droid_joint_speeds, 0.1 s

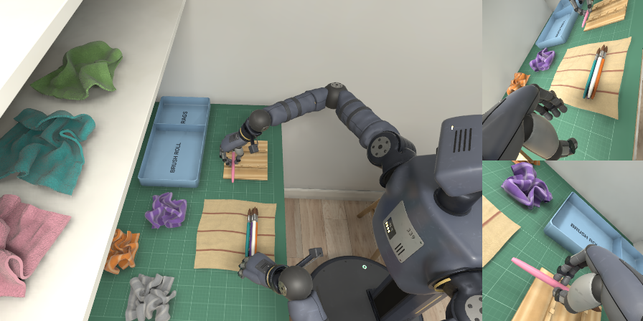R joints 36 79 -35 108 62 -67 38, 510 -437 852, -7 1 -100, 98 -17 -7, 7, tips 15 36 124, 24 57 125, 7 58 125, -10 41 56, -22 42 51. L joints 71 34 -66 115 67 -74 21, 480 19 903, 0 0 -100, -58 82 0, 45, tips 15 -17 124, 21 -77 126, 4 -77 125, -12 -78 122, -28 -80 109. Torso joints 588. Base. Camera 581 355 1840, -8 -62 -78, -99 12 0

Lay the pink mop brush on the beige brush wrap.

[0.48, -0.46, -0.33, 0.26, -0.19, -0.72, 0.42, 1.00, 0.000, 0.000, 0.000, 0.000, 0.000, 0.000, 0.000, 0.000, 0.000, 0.000, 0.000, 0.000, 0.000, 0.000, 0.000, 0.01, 0.00, 0.01, 0.00, 0.01, 0.00, 0.00, 0.53, 0.000, 0.000, 0.000, 0.000, 0.000, 0.000, 0.000, 0.000, 0.000, 0.000, 0.000, 0.000, 0.000, 0.000, 0.000, -0.004, 0.000, 0.000, 0.00]
